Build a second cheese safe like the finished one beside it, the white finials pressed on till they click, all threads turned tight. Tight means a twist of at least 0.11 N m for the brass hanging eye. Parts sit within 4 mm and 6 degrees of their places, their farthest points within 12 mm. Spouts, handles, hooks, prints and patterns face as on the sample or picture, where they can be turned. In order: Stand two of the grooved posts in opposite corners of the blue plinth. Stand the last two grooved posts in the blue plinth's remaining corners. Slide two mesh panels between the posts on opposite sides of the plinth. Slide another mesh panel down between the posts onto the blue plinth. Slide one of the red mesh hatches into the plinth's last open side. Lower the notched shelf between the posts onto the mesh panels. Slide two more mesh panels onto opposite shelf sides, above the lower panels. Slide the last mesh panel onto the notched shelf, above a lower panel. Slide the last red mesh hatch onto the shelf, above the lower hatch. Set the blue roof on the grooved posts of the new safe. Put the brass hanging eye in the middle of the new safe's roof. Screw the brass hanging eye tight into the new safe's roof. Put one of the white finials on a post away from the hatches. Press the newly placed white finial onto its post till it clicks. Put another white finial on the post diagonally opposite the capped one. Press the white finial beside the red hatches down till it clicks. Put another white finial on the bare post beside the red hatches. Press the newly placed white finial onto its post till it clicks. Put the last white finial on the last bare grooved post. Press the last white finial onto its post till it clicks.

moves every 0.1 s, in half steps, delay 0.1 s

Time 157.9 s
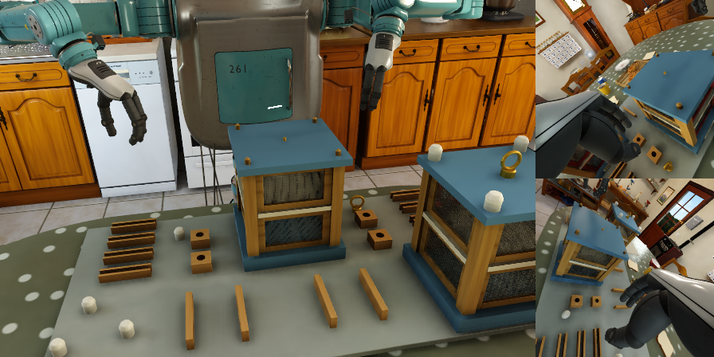C529 R431576437500600500586500449050t515514624i521579625m504579625e360535499 L551574470486599503516500599028t515475624i521432625m504432625e621534536

L503518485
L505536469
L507562456
L508580451
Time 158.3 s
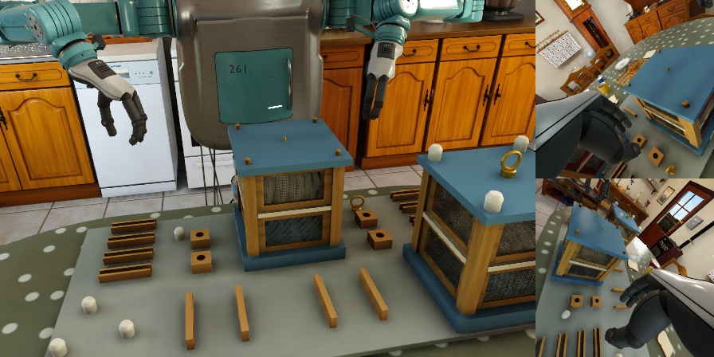C529 R431576437500600500586500449050t515514624i521579625m504579625e361535499 L552580465486599503516500599028t515475624i521432625m504432625e620536534

L506590464
L505594485
L499600510
L496602528e501532509
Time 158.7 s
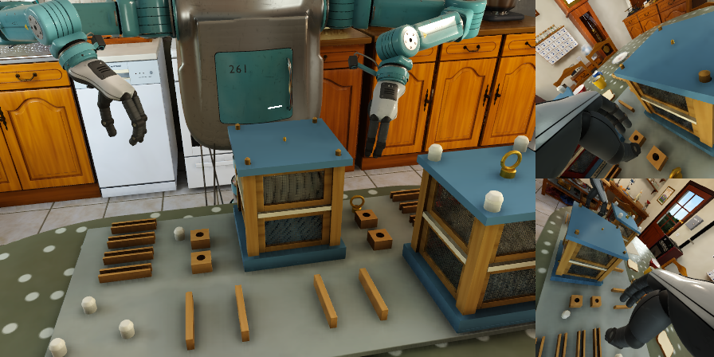C529 R431576437500600500586500449050t515514624i521579625m504579625e361535499 L553602460486599503517499599028t515475624i521432625m504432625e619545530

L494600541
L493592544
L495572535
L497548523
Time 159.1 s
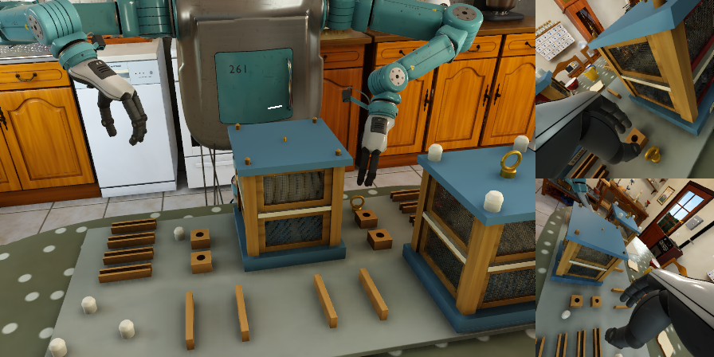C529 R431576437500600500586500449050t515514624i521579625m504579625e361535499 L552621468486599503517500599028t515475624i521432625m504432625e619552533

L497526511
hold
L500500500
hold
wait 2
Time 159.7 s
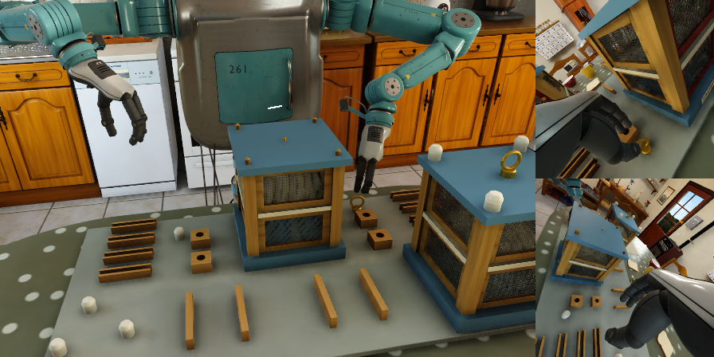C529 R431576437500600500586500449050t515514624i521579625m504579625e361535499 L551624470486599503517500599028t515475624i521432625m504432625e619553533

L500516500t500495500i500505500m500504500
L499530498
L499536498i500505500m500504500
L500534500t500496500i500505500m500504500
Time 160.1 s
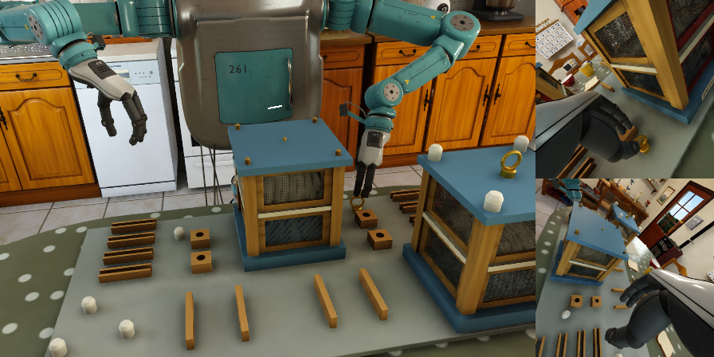C529 R431576437500600500586500449050t515514624i521579625m504579625e361535499 L551628469486599503516500599021t515471624i521436625m504435625e618555532

L498526501t500496500i500505500m500504500
L500514500t500496500i500506500m500504500
L500506500t500496500i500506500m500504500
L500502500t500496500i500506500m500504500
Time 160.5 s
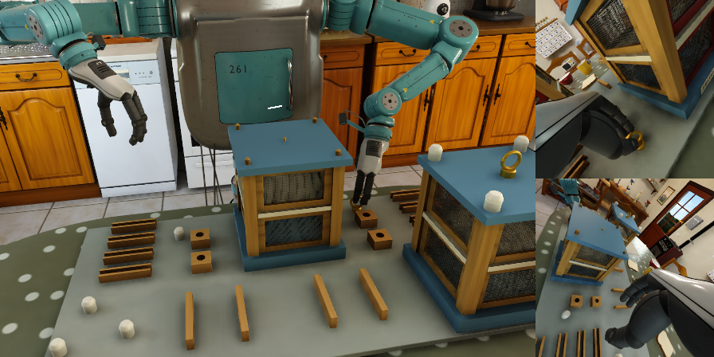C529 R431576437500600500586500449050t515514624i521579625m504579625e361535499 L551633469486599503516500599011t515467624i521442626m504440625e617558532

Lt500496500i500506500m500504500
Lt500496500i500506499m500504500
Lt500501500i500501499m500504500
Lt500501500m500505500
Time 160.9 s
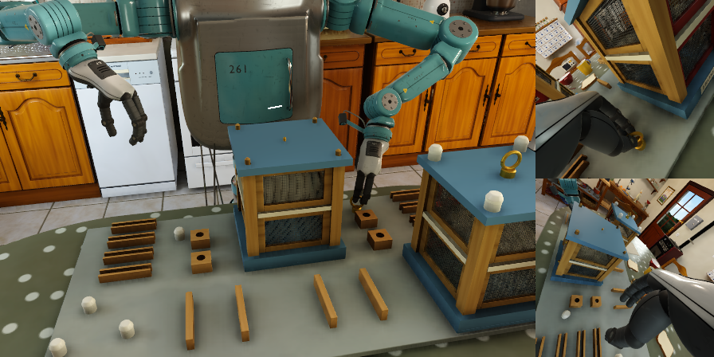C529 R431576437500600500586500449050t515514624i521579625m504579625e361535499 L551633469486599503516500599003t515464625i521447626m504444625e617558532

Lt500496499i500503499m500500499
Lt500494499m500498500
hold
hold
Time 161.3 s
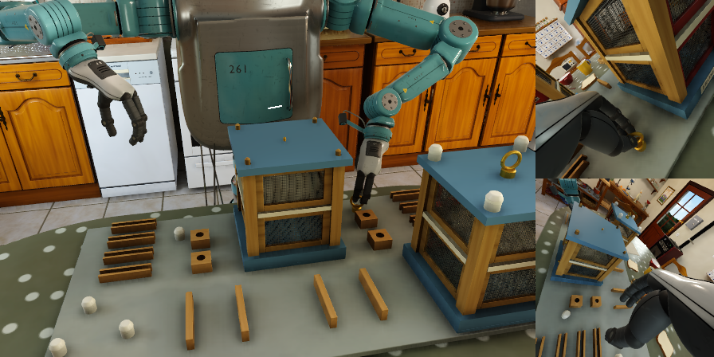C529 R431576437500600500586500449050t515514624i521579625m504579625e361535499 L551633469486599503516500599003t515463625i521448626m504444625e617558532

Lt501497499m500501499
Lm500502499
hold
hold
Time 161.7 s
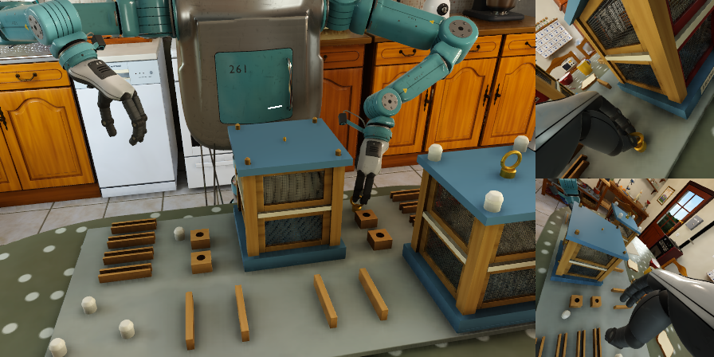C529 R431576437500600500586500449050t515514624i521579625m504579625e361535499 L551633469486599503516500599003t515463625i521448626m504444625e617558532

hold
L500498500
L500490500
L501482502
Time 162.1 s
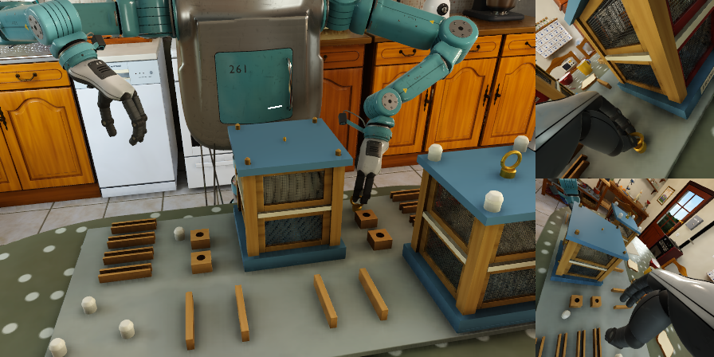C529 R431576437500600500586500449050t515514624i521579625m504579625e361535499 L551632469486599503516500599002t515463625i521448626m504444625e617557532

L508476502
L517474502
L530478503
L539488507
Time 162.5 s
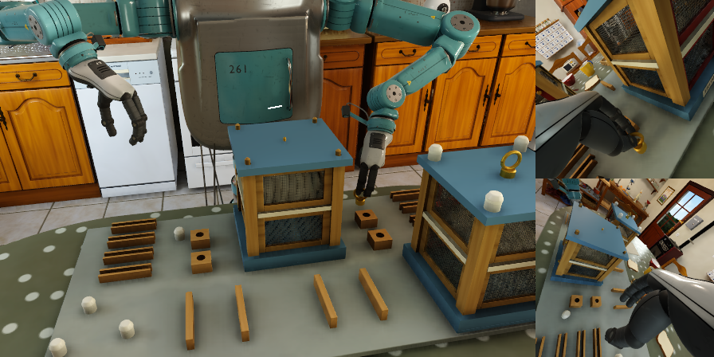C529 R431576437500600500586500449050t515514624i521579625m504579625e361535499 L554628470486599503517500599002t515463625i521448626m504444625e619555534

L544498507
L544508507
L534516506
L521522504
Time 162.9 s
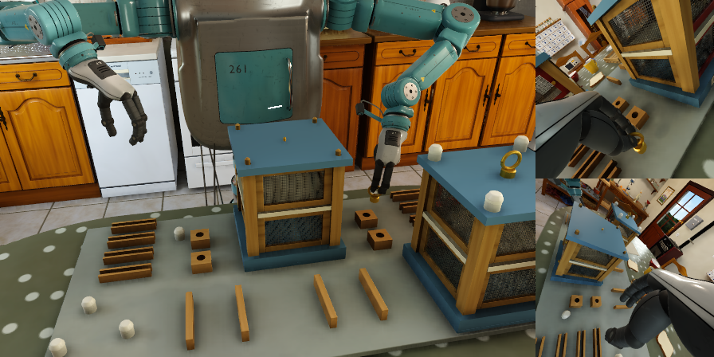C529 R431576437500600500586500449050t515514624i521579625m504579625e361535499 L563628471486599503517500599002t515463625i521448626m504444625e621551541

L510520501
L503514501
L500512500e499500494
L500510500e498500492
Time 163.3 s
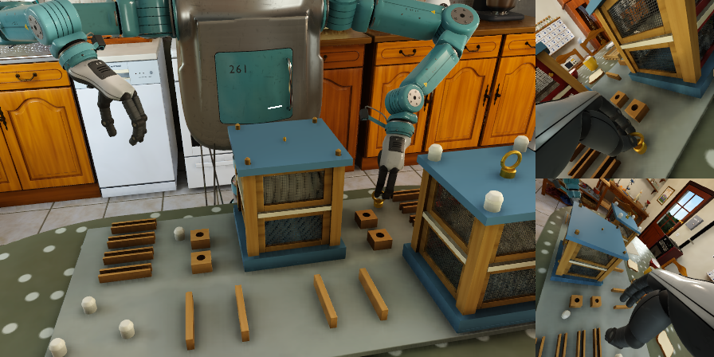C529 R431576437500600500586500449050t515514624i521579625m504579625e361535499 L565632472486599503516500599002t515463625i521448626m504444625e621552542

hold
Lm500500501
hold
L500500500
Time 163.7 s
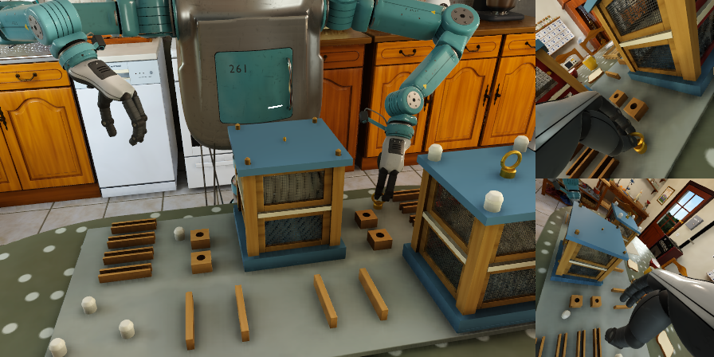C529 R431576437500600500586500449050t515514624i521579625m504579625e361535499 L564633472486599503517500599003t515463625i521448626m504444626e621552541

Lt501498499m500501499
Lt500499500i500501500
Lt500501500i500499500m500499500
Lt500501500i500498500m500498500
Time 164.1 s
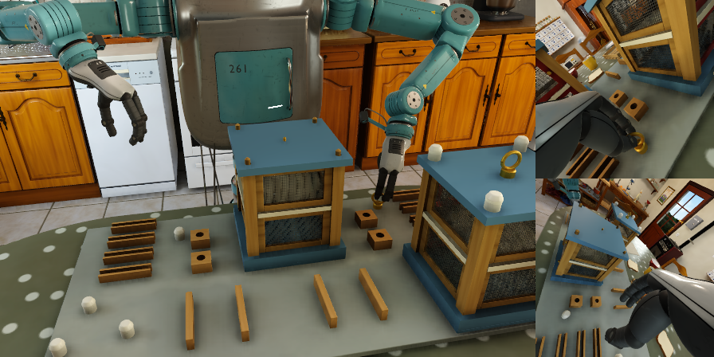C529 R431576437500600500586500449050t515514624i521579625m504579625e361535499 L564633472486599503516500599004t515464625i521447626m504444625e621552541

Lt500502500i500497500m500497500
Lt500503500i500497500m500497500
Lt500506500i500493500m500494500
Lt500510500i500487500m500490500
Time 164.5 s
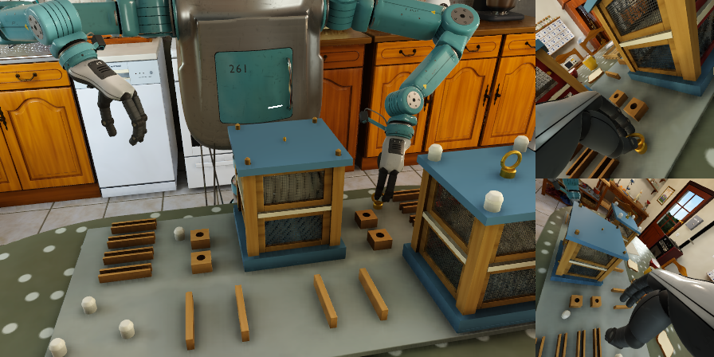C529 R431576437500600500586500449050t515514624i521579625m504579625e361535499 L564633472486599503516500599009t515466625i521445626m504441625e621552541

Lt500514500i500483500m500486500
Lt500515500i500483500m500485500
Lt500510500m500490500
hold
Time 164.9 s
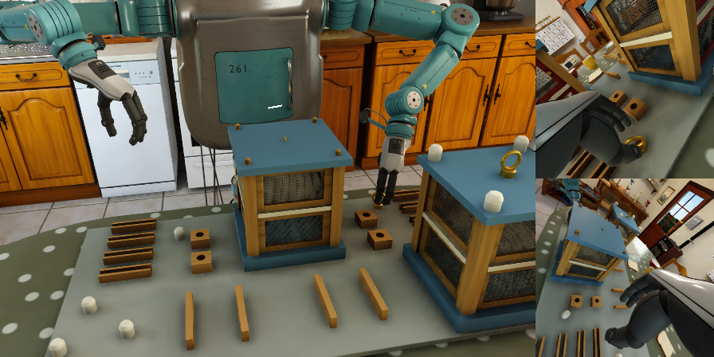C529 R431576437500600500586500449050t515514624i521579625m504579625e361535499 L564633472486599503517500599043t515482625i521425626m504424625e621552541

hold
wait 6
L500498500
L502494499
L502484499
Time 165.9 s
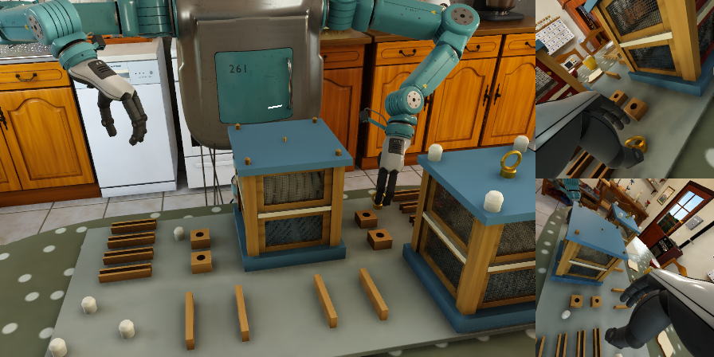C529 R431576437500600500586500449050t515514624i521579625m504579625e361535499 L565633472486599503516500599046t515484625i521423626m504423625e621552541

L502478499
L503474501
L504474500
hold
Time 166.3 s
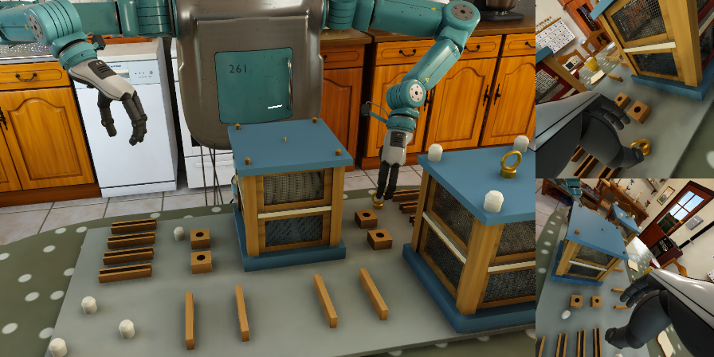C529 R431576437500600500586500449050t515514624i521579625m504579625e361535499 L565627472486599503516500599046t515484625i521423626m504423625e621549543

L500494500
hold
hold
L495520508497500483500t501495500i500503500m500503500
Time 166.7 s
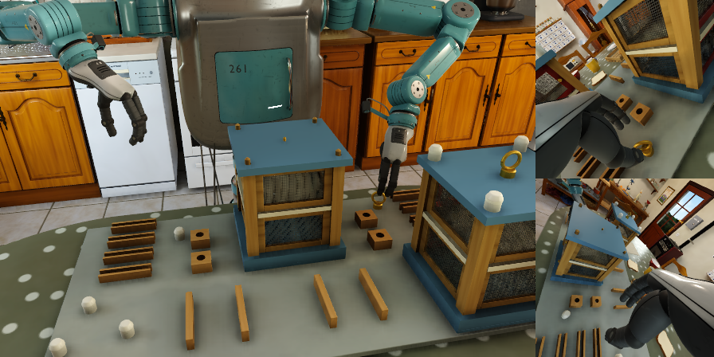C529 R431576437500600500586500449050t515514624i521579625m504579625e361535499 L565627472486599503517500599046t515484625i521423626m504423625e621549543

L489540513494502471500t501492500i500505500m500505500
L490550511495502480500i500506500m500505500
L496552505498500492500t500494500i500506500m500505500
L501546502t500495500i500506500m500505500
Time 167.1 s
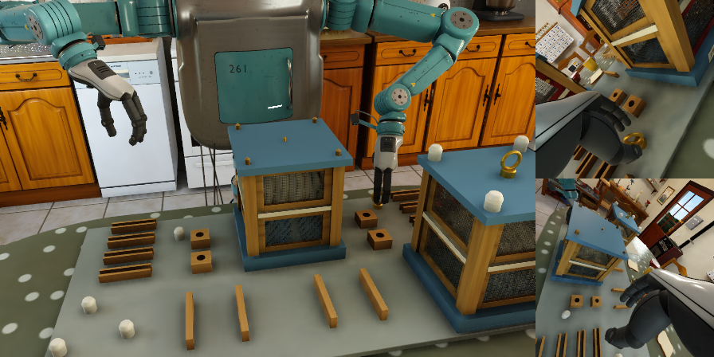C529 R431576437500600500586500449050t515514624i521579625m504579625e361535499 L564635473500600500517500599034t516477625i521428626m504427625e620554539

L500532500t500495500i500506500m500505500
L499514498t500495500i500506500m500505500
L500504500t500495500i500506500m500505500
Lt500495500i500506500m500505500
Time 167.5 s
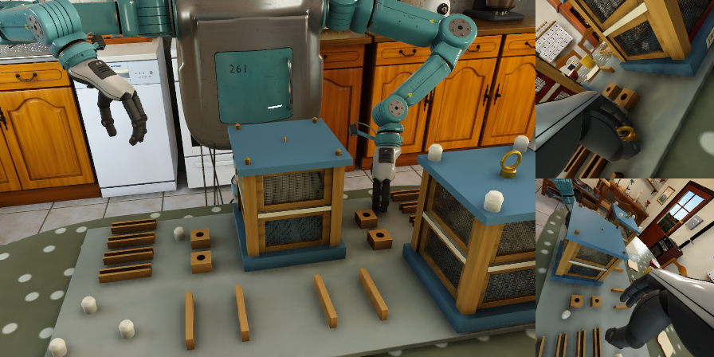C529 R431576437500600500586500449050t515514624i521579625m504579625e361535499 L564641473500600500517500599021t516471625i521436626m504434625e619557538

Lt500494500i500506500m500505500
Lt499499500i500501500m500505500
Lm500505500
Lt500500499m500505500
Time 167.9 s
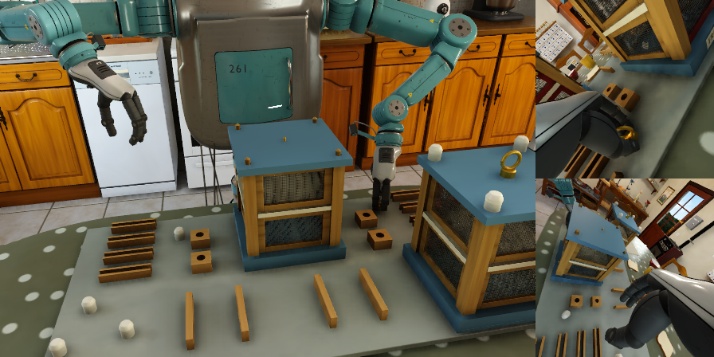C529 R431576437500600500586500449050t515514624i521579625m504579625e361535499 L564640473500600500517500599016t515470625i522438626m504439626e619557538

Lt500492498i499506498m500501499
L500500500t501486497i499509498m500501499
Lt501485497i499509498
L500498500t501487497m500503499
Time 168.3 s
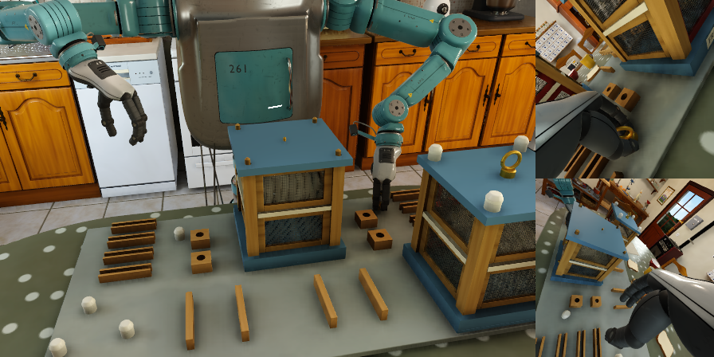C529 R431576437500600500586500449050t515514624i521579625m504579625e361535499 L564640473500600500517500599014t515468625i521439626m504439626e619557538

L500488500m500503498
L499474498t501489497
L497444488500496500500e506474499
L498418478500492500500e506466494
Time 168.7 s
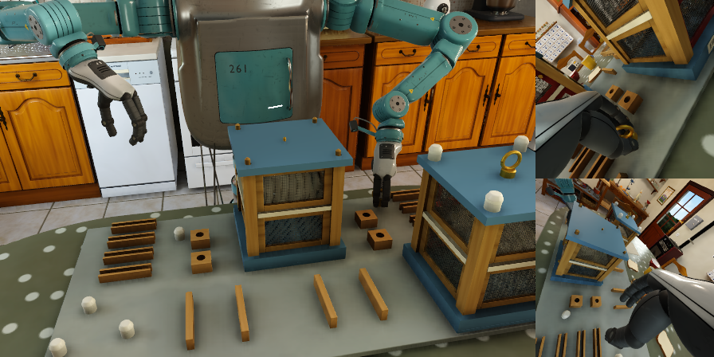C529 R431576437500600500586500449050t515514624i521579625m504579625e361535499 L564634472500600500516500599014t515468625i521439626m504439625e620554538

L492402470500490500500t502488496i499510496e506464490
L485398467500488500500t502486496i499511496m501504499
L474398464500484500500t502485495i499512496
L469400463500482500500i500511496
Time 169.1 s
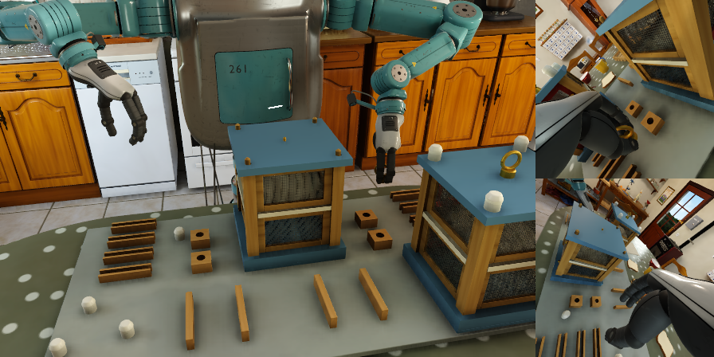C529 R431576437500600500586500449050t515514624i521579625m504579625e361535499 L561613466500600500507500600014t515468625i521440626m504439625e620548534

L461404461500482500500
L453406460500482500500m500505498
L446410460500480500500e462466411
L441414458500480500500
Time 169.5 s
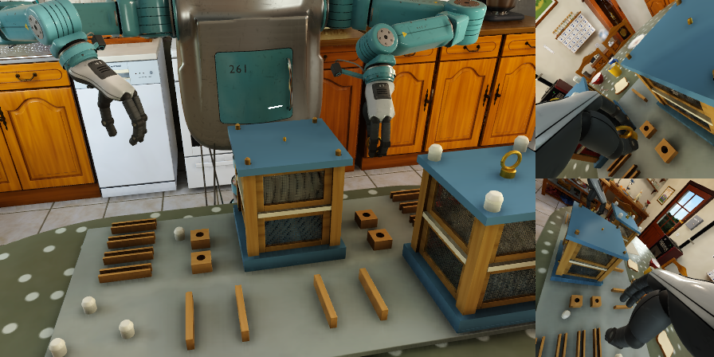C529 R431576437500600500586500449050t515514624i521579625m504579625e361535499 L552593457500600500492500600013t515467625i522440626m504439625e614543518

L434420460500480500500
L428426461500480500500
L421432461500480500500
L415438462500482500500e407456418
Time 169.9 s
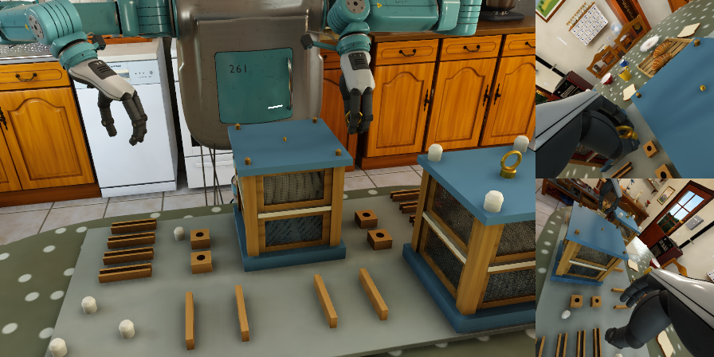C529 R431576437500600500586500449050t515514624i521579625m504579625e361535499 L537577449500600500478500597013t515467625i522440626m504440625e600535498

L408450466500482500500
L407462471500484500500
L411482483500486500500e407472453
L422504493497490499500e421470468
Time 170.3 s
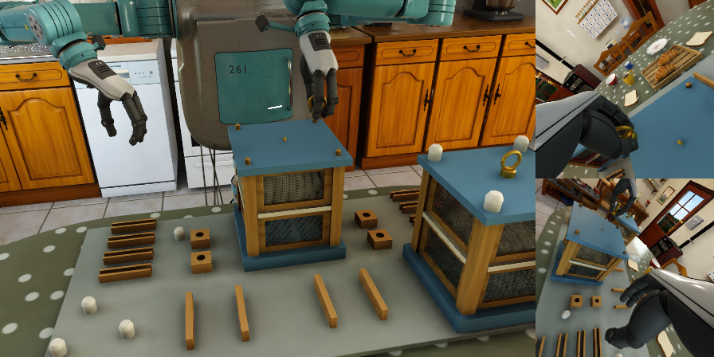C529 R431576437500600500586500449050t515514624i521579625m504579625e361535499 L519569443500600501467499594013t515467625i522440626m504440625e584529487

L439526506497492499500e443490478
L456542516500494500500t503485496e458508483
L476546519501496502500t503487496i498510497m500504498e476508491
L489542516498496501500t503489497i498508497m500503498e489496497
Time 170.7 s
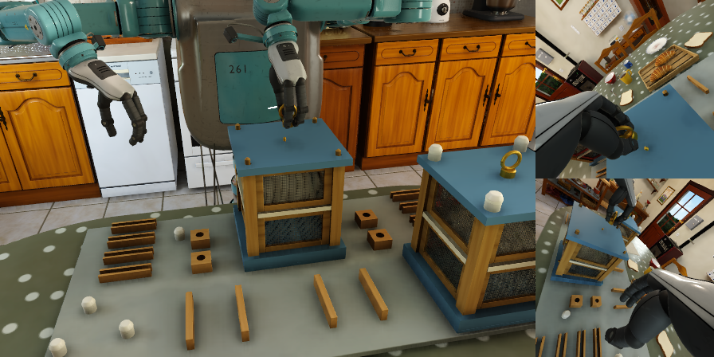C529 R431576437500600500586500449050t515514624i521579625m504579625e361535499 L507575444501600500462500592013t515468625i522440626m504440625e570527481

L496524509498498501500e496492500
L499508505
Lm500502499
hold
